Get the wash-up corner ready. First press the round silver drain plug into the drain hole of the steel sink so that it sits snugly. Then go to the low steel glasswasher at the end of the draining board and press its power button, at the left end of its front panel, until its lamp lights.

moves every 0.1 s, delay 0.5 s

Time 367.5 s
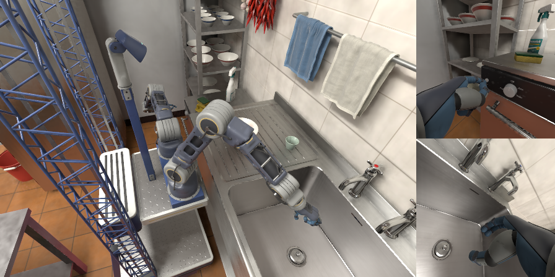C543 R590697351505600498594495466042t512512604i520567605m505567605r492534555e504604388 L424760618578561485476507403000t527435580i524408602m504466554r492469549e414678556

hold
hold
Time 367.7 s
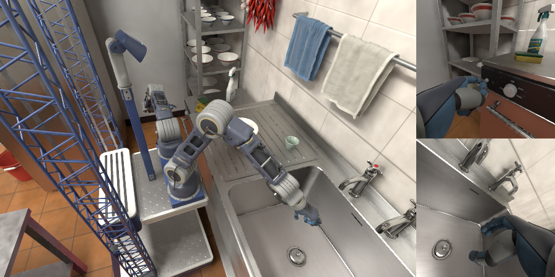C543 R590697351505600498594495466042t512512604i520567605m505567605r492534555e504604388 L424760618578561485476507403000t527435580i524408602m504466554r492469549e414678556

hold
hold
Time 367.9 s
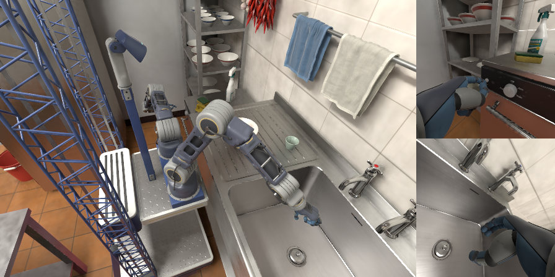C543 R590697351505600498594495466042t512512604i520567605m505567605r492534555e504604388 L424760618578561485476507403000t527435580i524408602m504466554r492469549e414678556

done
